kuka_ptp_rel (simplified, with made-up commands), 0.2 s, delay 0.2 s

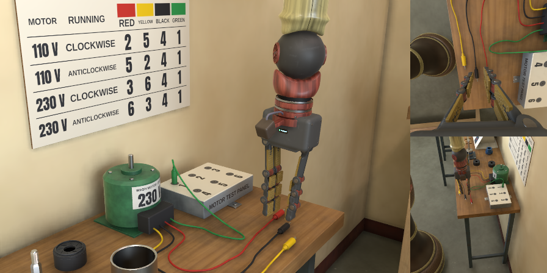R joints -13 53 5 117 48 1 44, 500 115 54, 5 2 -100, 98 20 6, 26. Torso joints 396. Base. Camera 6 703 419, 74 -61 -29, -63 -77 0

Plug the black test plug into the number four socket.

PTP_REL {A1 -2.10, A2 -3.43, A3 9.13, A4 -6.80, A5 -58.67, A6 4.09, A7 58.67}
